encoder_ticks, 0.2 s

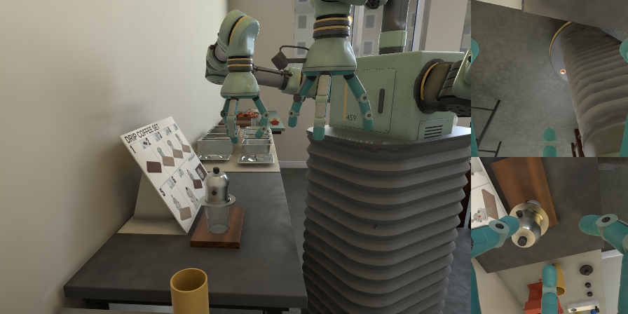R joints 100 23 -78 104 -123 129 113, 447 -71 260, 0 0 -100, -24 97 0, 69, tips 0 -43 146, 37 21 146, -37 21 146. L joints 116 39 -87 119 -104 119 -39, 385 158 305, 0 0 -100, 18 -98 0, 142, tips 0 82 147, 71 -41 147, -71 -41 147. Torso joints 342. Base. Camera 765 571 386, -41 -88 -25, -90 43 -2
3184,2315,1155,3233,643,3513,3335,69,0,-43,146,37,21,146,-37,21,146,3363,2495,1055,3397,863,3405,1608,142,0,82,147,71,-41,147,-71,-41,147,342,0,0,2048

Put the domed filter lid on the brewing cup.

done
